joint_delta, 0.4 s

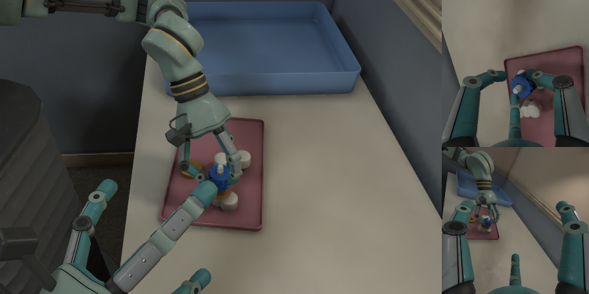R joints 29 33 -7 124 -108 70 -133, 476 -94 270, 37 93 -7, 93 -37 1, 142, tips 0 -82 147, 71 41 147, -71 41 147. L joints 64 46 -66 123 -147 89 -114, 504 129 92, 42 -35 -84, -88 -39 -27, 42, tips 0 30 147, 21 -13 145, -27 -16 147. Torso joints 281. Camera 553 -290 594, -9 69 -72, 99 16 3

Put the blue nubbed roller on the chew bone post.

L489501497497493489502501t500498499i504498501m501503499
